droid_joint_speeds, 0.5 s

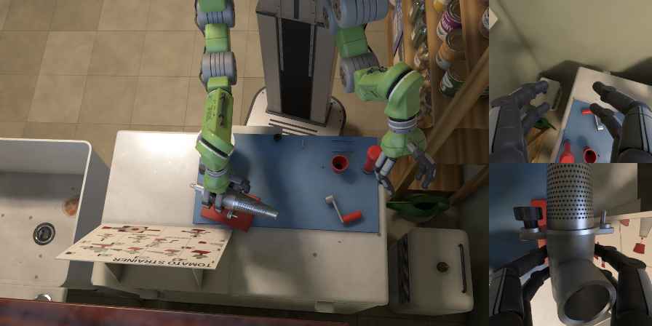R joints -20 -2 63 57 44 -134 70, 561 -48 130, 23 -1 -97, 97 -4 23, 51, tips 18 -33 146, 18 34 146, -18 34 146, -18 -33 146. L joints 30 -28 90 89 57 -144 146, 454 413 338, 55 32 -77, 50 -87 0, 62, tips 19 39 146, 18 -39 146, -18 -39 146, -18 39 146. Torso joints 743. Base. Camera 851 258 1424, -29 -20 -94, -31 95 -10

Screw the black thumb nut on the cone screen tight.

[0.00, 0.01, 0.00, 0.00, 0.00, 0.00, 0.00, 0.71, 0.000, 0.005, -0.003, 0.000, -0.004, -0.003, 0.000, -0.006, -0.002, 0.000, 0.009, -0.003, 0.00, 0.00, 0.00, 0.00, 0.00, 0.00, 0.00, 0.51, 0.000, 0.000, 0.000, 0.000, 0.000, 0.000, 0.000, 0.000, 0.000, 0.000, 0.000, 0.000, 0.001, 0.000, 0.000, 0.000]
